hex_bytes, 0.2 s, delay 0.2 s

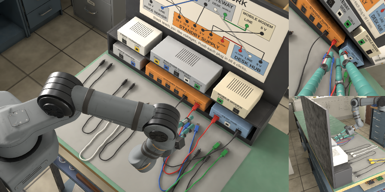R 213 1183 773, 61 35 71, 22 -94 26, 25. Base. Camera 1257, 3 80 60, 100 -4 0

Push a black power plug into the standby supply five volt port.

6B575565F7FF81C7F2CD2800800800
